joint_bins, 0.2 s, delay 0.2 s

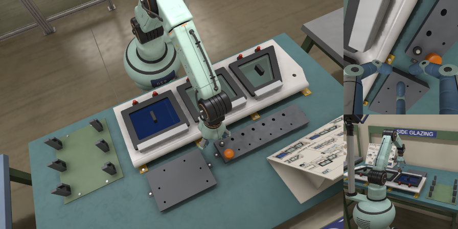R joints -1 26 91 0 54 3, 514 13 87, 0 0 -100, 100 -2 0, 35, tips 0 -26 133, 22 13 132, -22 13 132. Torso joints 232. Base. Camera 759 -175 866, -46 11 -88, 43 90 -11

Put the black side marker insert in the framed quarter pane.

123 133 121 127 130 133 64 128 128 128 128 128 128 128 128 128 128 128 128 128
